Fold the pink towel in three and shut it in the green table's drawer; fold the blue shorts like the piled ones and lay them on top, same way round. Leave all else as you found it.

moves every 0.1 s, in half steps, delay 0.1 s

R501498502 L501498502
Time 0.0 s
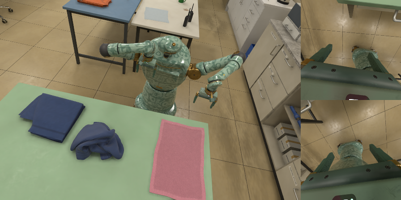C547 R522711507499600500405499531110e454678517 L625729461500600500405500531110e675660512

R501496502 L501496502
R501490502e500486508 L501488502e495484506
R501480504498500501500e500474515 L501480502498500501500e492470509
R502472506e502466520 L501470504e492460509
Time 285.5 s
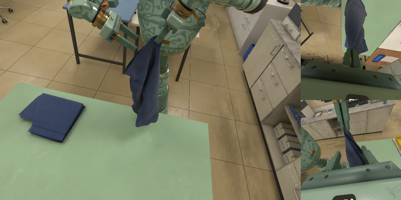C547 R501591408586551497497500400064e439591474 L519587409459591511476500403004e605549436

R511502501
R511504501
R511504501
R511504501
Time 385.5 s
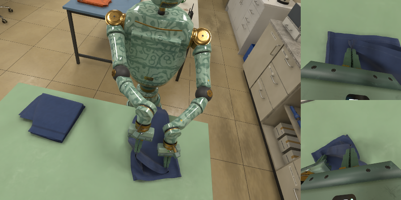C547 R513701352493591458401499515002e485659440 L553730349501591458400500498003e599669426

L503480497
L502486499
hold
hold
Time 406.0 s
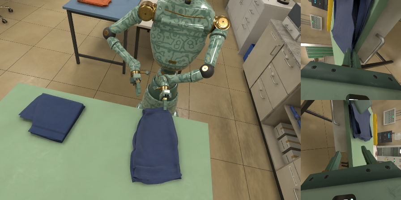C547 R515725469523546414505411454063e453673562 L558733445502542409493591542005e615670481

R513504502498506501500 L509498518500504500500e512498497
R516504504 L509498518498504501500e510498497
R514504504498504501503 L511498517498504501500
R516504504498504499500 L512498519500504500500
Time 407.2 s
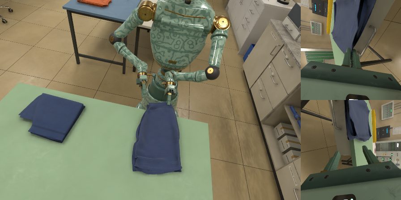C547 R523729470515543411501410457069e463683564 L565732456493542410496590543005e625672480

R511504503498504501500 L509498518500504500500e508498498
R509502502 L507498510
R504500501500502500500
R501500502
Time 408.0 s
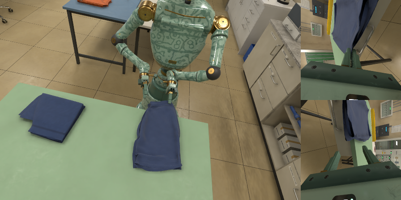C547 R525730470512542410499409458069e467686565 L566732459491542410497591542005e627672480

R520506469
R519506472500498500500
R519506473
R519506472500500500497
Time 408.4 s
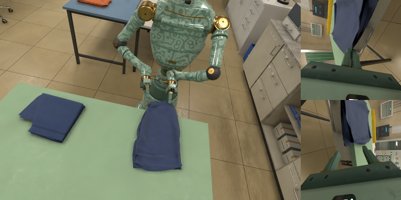C547 R529731464513542410500409458069e470689561 L566732459491542410497590542005e627672480

R514506475500500500497
R506506479
R503506480
R502506479500500500496
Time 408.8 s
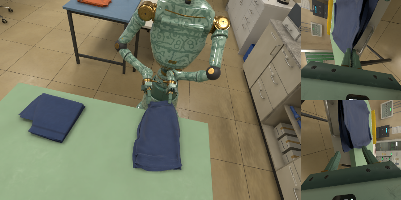C547 R532733458513542410500409458066e474691556 L566732459491542410497590542005e627672480

R503506480
R503506480
R503504480
R503504482
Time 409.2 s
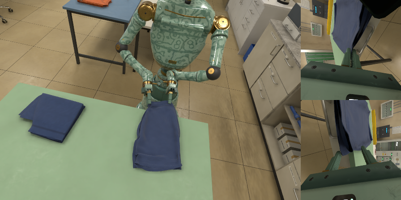C547 R532734454513542410499409458062e476692553 L566732459491542410497590542005e627672480

R503504489
R501500496500500500497
hold
hold
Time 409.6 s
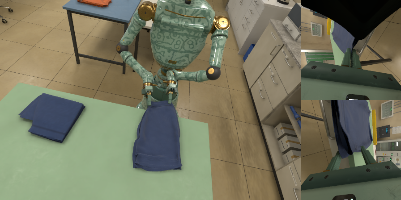C547 R533735452513542410499409458059e477692551 L566732459491542410497590542005e627672480

R501500502
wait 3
R510500499
R518502497e509504489
R522504496
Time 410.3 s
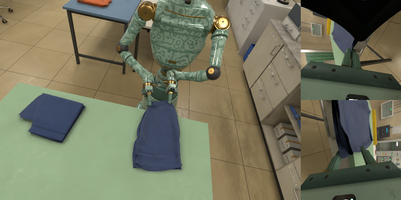C547 R533735452513542410499409458059e478693551 L566732459491542410497590542005e627672480

R520504496
R522504496
R522502496500500500489
hold
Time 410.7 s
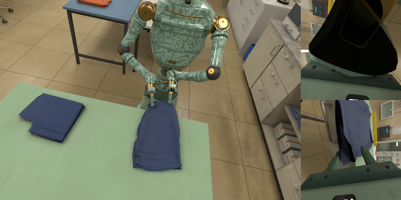C547 R538736451513542410499409458059e481694548 L566732459491542410497590542005e627672480

R504498499500500500477
hold
R500496500500500500490
R500496500500500500490
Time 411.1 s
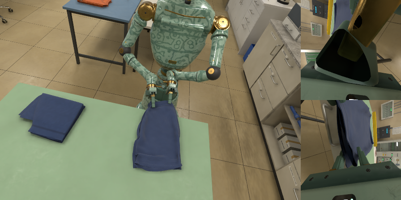C547 R539736450513542410499409458036e483695548 L566732459491542410497591542005e627672480

R500498500500500500497
R500498500
R500498500500500500490
R500498500500500500490
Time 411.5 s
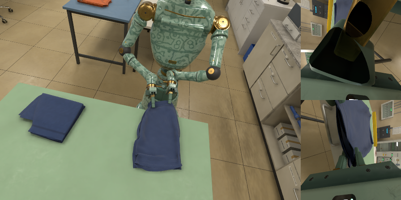C547 R539736450513542410499409458024e482695548 L566732459491542410497590542005e627672480

R500500500500500500493
R500500500500500500493
R500500500500500500493
hold
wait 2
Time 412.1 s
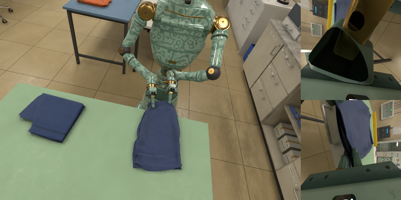C547 R539736450513542410499409458009e482695548 L566732459491542410497590542005e627672480

hold
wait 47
Re490492486
R500498500e475480464
R500498500e468470447
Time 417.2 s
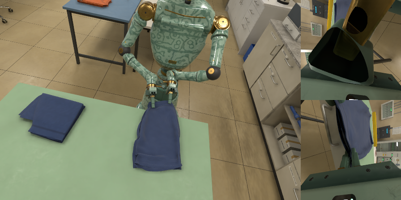C547 R539735450513542410499409458007e482694547 L566731459491542410497591542005e627672480

Re468466441
R500498500e474464439
R499498498498498501500e478464440
R499498498e484462440
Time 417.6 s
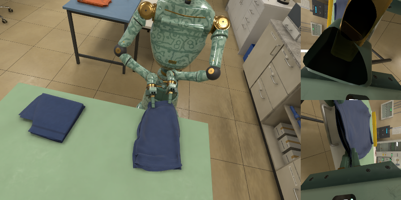C547 R540735450513542410499409458007e475687535 L566732459491542410497591542005e627672480

Re491460440
R500498500e496458438
R500498500e503458439
R500496500e504462444 L501498504
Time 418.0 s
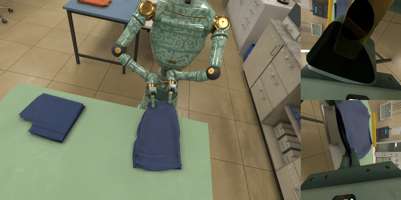C547 R539736450513542410499409458007e473679522 L566732459491542410497591542005e627672480

R506490507504498499500e501472466 L506492507502502499500
R510484514506498500500e494484487 L511486509506504500500
R511482517506496500500 L514484511506504500500
R513484517506496500500 L514484511506502500500
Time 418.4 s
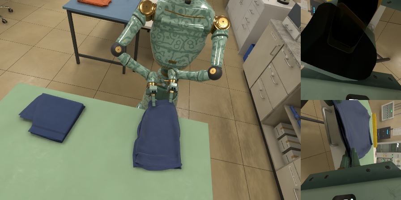C547 R541733452514544412500411455007e473672514 L568730460489545411498589545005e629671479

R511484516508496500500 L514484511506502500500
R511482516508496500500 L514486511506502500500
R511482517506496500500 L514486511506502500500
R511482517506496500500 L515484510506502500500
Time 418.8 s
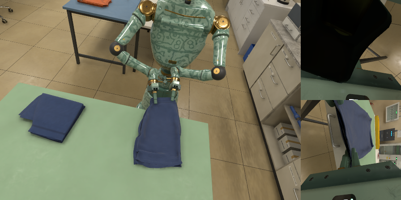C547 R543730456517549415501413450007e471671514 L570727462488549414498587550005e633669477

R511482517506496498500 L515484510506502500500
R511482517506496498500 L514486511506500500500
R511482517508496500500 L514486511506500500500
R511482516508498500500 L514484511506502500500
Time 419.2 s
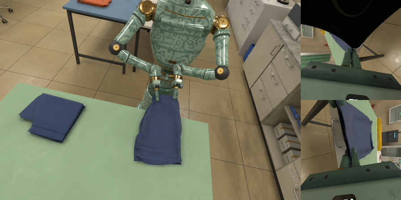C547 R546726459520553418502416446007e470669514 L573723465486553416498584554005e638667476

R511480516510502499500 L513480509508504500500
R511478516512504499500e502492491 L513478509512504499500e518472484
R509478516513504500500e505492488 L513478509514504498500e518468484
R508478514513504500500e505496490 L513478509512504499500e519470486
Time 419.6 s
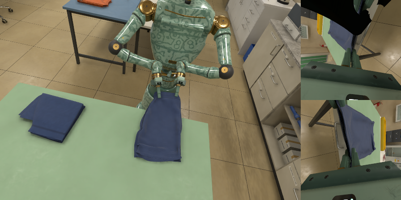C547 R549722463519559422501420440007e470668512 L576719467484559421500580560005e642663474

R511476516512506499500e506498492 L513478509512504499500
R511476516512506499500 L513478509514504498500
R511478516513506500500 L513476509514504498500
R511478516513504500500 L513476509513504500500
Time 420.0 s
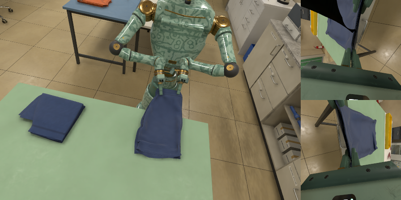C547 R551717466517567427498426432007e471667511 L578714469481567428503574568005e646656471

R511478516512504499500 L512476507513504500500
R511476516512506499500 L512478507512504499500
R511476516513506500500 L513478509514504498500
R511478516513506500500 L513476509514506498500
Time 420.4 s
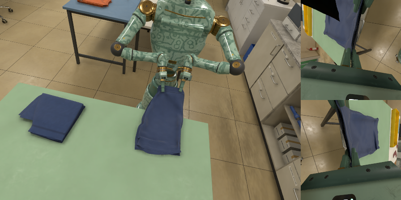C547 R553712469514573433495433426007e473668509 L581709470479573435505567574005e651650470

R511478516512506499500 L511476509512506499500
R511476517512504499500 L511478509512504499500
R509476516513504500500e516492483 L511478509514504498500e522462498
R510476514513504500500 L510476507515504500500e522458498
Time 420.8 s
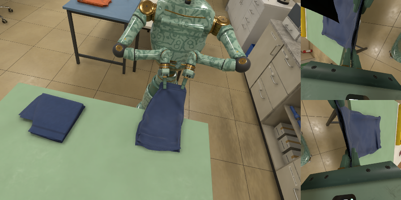C547 R555708472512579440492440420007e477668507 L583704472477579443509560580004e656643469

R507474510514504498500 L508472506515502500500
R505472509516502497500 L506468505516502497500
R502468508516502497500 L503468503516502497500
R502466508516502497500 L503468503516500497500
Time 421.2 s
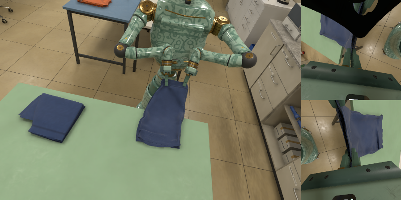C547 R557702474512585449490449414007e479666503 L585698473476585453511551585004e660634469

R504468507516502497500 L503468503516500497500
R504470507516502497500e503458474 L503468503516502497500
R504468507516502497500 L503468503516502497500
R504468507516500499500 L503468503516500497500
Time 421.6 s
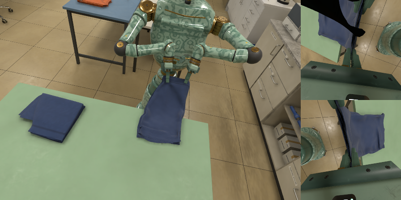C547 R558695476512590459488460409007e480659499 L585691474477590463513540591004e663626469

R502468508516500499500 L503468503516500497500
R502468508516502497500 L503468503516502497500
R504468507516502497500 L503468503516502497500
R504468507516502497500 L503468503516500497500
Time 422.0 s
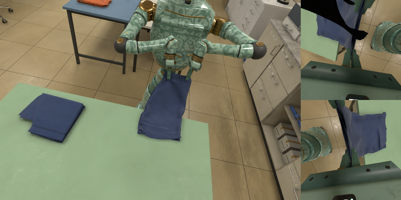C547 R558689477513594470487471405007e481651494 L586685475479594474515529595004e666619470

R504468507516502497500 L503468503516500497500
R502472508514500498500 L503472503516502497500
R502482506510500497500 L501482504
R501494502504500499500 L501494502
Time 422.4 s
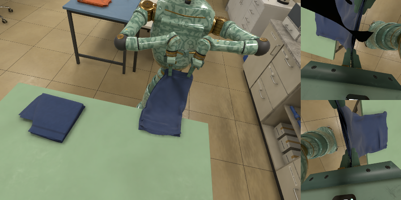C547 R559683479514597480486482403007e481645492 L587678475480597485516518597004e668614472

hold
hold
hold
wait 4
B501500500
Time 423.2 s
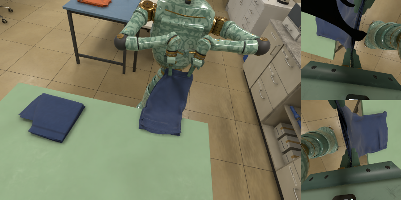C547 R559683479515597481486483403007e481644492 L587678475480597485516518597004e668613472

B504500500
L500498500502500499500 B507500500
B510499500
B513499500
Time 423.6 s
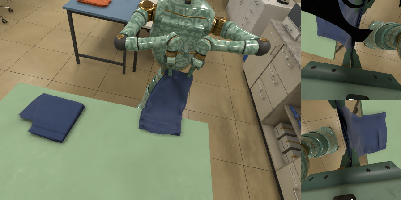C547 R559683477515597480486483403007e481644490 L586678473481597486516517597004e668613470

B516499500
B519500500
B521499500
B523499500
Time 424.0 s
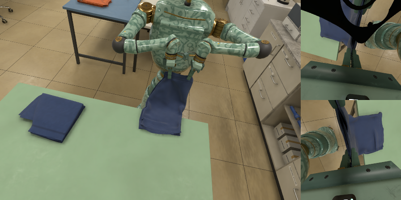C547 R557683469515597480486483403007e479644484 L585678466481597486516518597004e666613464

B524499500
B526499500
B527499500
B528499500
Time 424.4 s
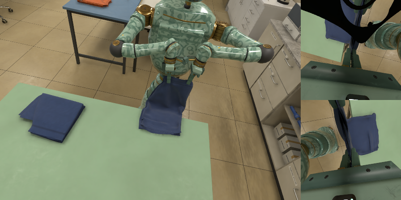C547 R555683459515597480486483403007e477644473 L583678456481597486516518597004e664613454

B528499500
B529499500
B529499500
B528499501
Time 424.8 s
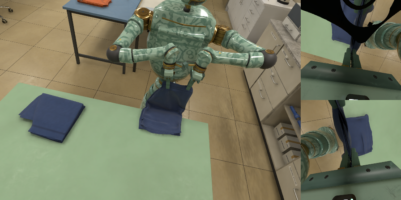C547 R553683447515597481486483403007e475644461 L580678443481597486516517597004e662613442

B527499501
B526498500
B525498500
B523499500
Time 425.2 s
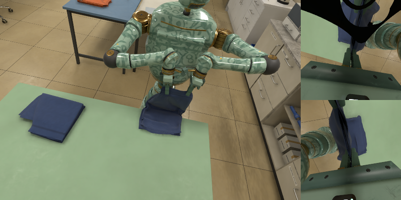C547 R551683435515597481486483403007e473644450 L578678432481597486516517597004e660613430

B521500500
B519499500
B516499500
R499498502 B513499500
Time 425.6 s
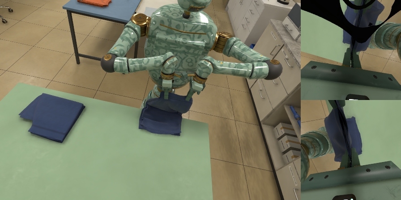C547 R549683426515597481486483403007e471644440 L577678423481597486516517597004e658613421

B510500500
B508500500
hold
hold
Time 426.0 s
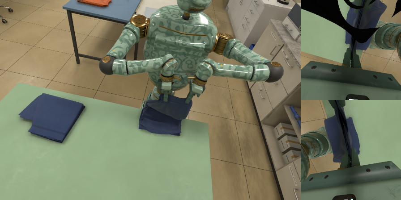C547 R548683422515597481486483403007e470644436 L576678419481597486516517597004e657613416

hold
hold
hold
hold
